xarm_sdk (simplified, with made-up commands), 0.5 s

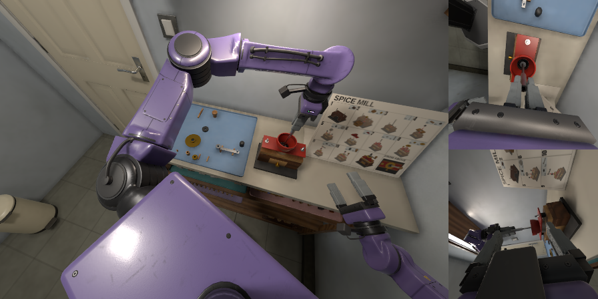R 490 -147 179, 67 74 0, 0 0 -100, 94. L 548 76 252, 0 0 -100, 92 39 0, 14. Base. Head 40 58. Camera 103 44 661, 41 34 -85, 64 -77 0
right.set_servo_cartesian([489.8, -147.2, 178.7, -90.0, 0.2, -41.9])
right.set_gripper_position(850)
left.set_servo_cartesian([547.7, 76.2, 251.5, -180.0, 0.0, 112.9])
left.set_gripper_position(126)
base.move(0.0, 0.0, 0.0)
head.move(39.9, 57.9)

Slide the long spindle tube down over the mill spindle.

right.set_servo_cartesian([489.9, -147.0, 178.7, -90.0, 0.2, -41.9])
left.set_servo_cartesian([547.4, 76.8, 176.6, -179.9, 0.1, 112.9])
left.set_gripper_position(0)
